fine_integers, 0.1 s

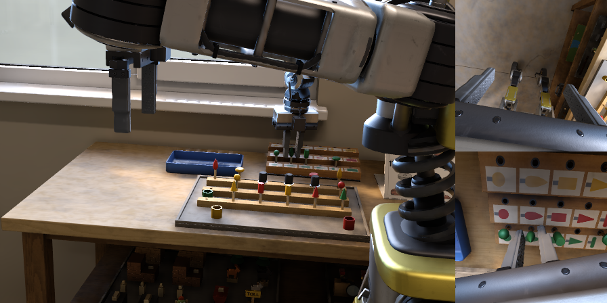R 207 -691 57, 3 -9 -100, -95 -32 0, 21. L 399 64 314, 0 0 -100, 0 -100 0, 110. Base. Camera 148 847 502, 14 -95 -28, -99 -16 4
20705,-69108,5740,25066,-18007,1212,2148,39861,6419,31388,31414,2,-6,11000,0,0,0

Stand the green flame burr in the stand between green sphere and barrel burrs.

20750,-69102,5757,25058,-18010,1209,2416,39859,6417,31390,31414,1,-5,11000,15,0,0
